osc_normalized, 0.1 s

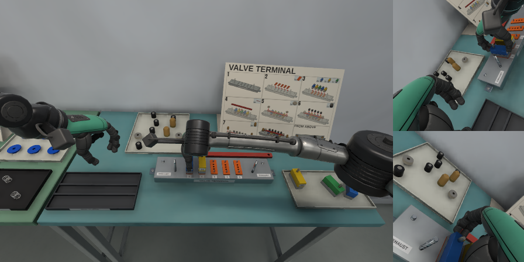R 493 160 69, -1 -1 -100, 100 1 -1, 51, tips 15 13 124, 23 79 125, 6 78 125, -11 42 56, -22 42 51. L 430 376 161, -1 0 -100, -86 51 1, 36, tips 15 -22 124, 24 -72 125, 6 -72 125, -10 -40 66, -21 -39 59. Base. Camera 121 160 535, 73 -3 -68, -1 -100 4

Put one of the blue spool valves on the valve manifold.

[-0.003, 0.005, 0.003, 0.000, 0.000, 0.000, 0.23, -0.006, -0.117, 0.018, 0.004, 0.053, 0.012, 0.001, 0.061, 0.018, 0.000, 0.000, 0.000, 0.000, 0.000, 0.000, 0.000, 0.000, 0.000, 0.000, 0.000, 0.000, 0.25, 0.000, 0.000, 0.000, 0.000, 0.000, 0.000, 0.000, 0.000, 0.000, 0.000, 0.000, 0.000, 0.000, 0.000, 0.000, 0.000, 0.000, 0.000]
